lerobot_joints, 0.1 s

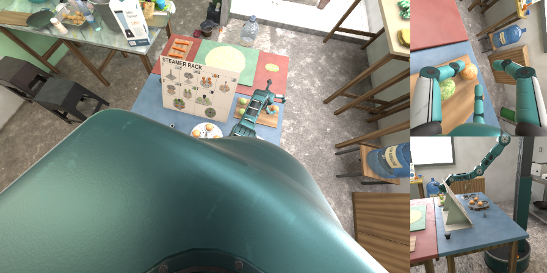R joints -9 34 50 -10 -40 108, 704 -22 73, 50 -64 -58, -50 -76 41, 61, tips 0 -39 153, 34 20 152, -33 19 152. Torso joints 725. Base. Head 37 70. Camera 74 33 793, 27 21 -94, 61 -80 0
{"j1.pos": -8.7, "j2.pos": 34.2, "j3.pos": 50.3, "j4.pos": -9.6, "j5.pos": -40.3, "j6.pos": 108.3, "grip.pos": 41, "thumb_x.pos": 0.0, "thumb_y.pos": -38.6, "thumb_z.pos": 152.6, "index_x.pos": 33.8, "index_y.pos": 19.5, "index_z.pos": 152.3, "middle_x.pos": -33.3, "middle_y.pos": 19.2, "middle_z.pos": 152.4, "t1.pos": 724.8, "forward.pos": 0.0, "left.pos": 0.0, "turn_left.pos": 0.0, "pan.pos": 37.3, "tilt.pos": 69.7}

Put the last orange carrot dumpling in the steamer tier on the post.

{"j1.pos": -8.5, "j2.pos": 34.6, "j3.pos": 48.9, "j4.pos": -9.3, "j5.pos": -39.3, "j6.pos": 108.4, "grip.pos": 41, "thumb_x.pos": 0.0, "thumb_y.pos": -38.6, "thumb_z.pos": 152.6, "index_x.pos": 33.8, "index_y.pos": 19.6, "index_z.pos": 152.3, "middle_x.pos": -33.2, "middle_y.pos": 19.5, "middle_z.pos": 152.3, "t1.pos": 724.8, "forward.pos": 0.0, "left.pos": 0.0, "turn_left.pos": 0.0, "pan.pos": 37.3, "tilt.pos": 69.7}
